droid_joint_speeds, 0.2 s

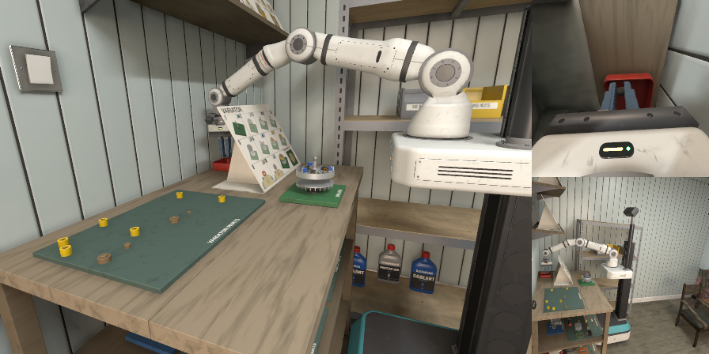R joints 7 69 49 -2 63 81, 778 -93 914, -3 -2 -100, 100 5 -4, 14. Torso joints 603. Base. Camera 200 888 1117, 37 -89 -26, -93 -38 -2

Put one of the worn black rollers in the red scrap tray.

[0.13, 0.07, -0.14, 0.09, 0.00, 0.01, 0.89, 0.000, 0.000, 0.000, 0.00]
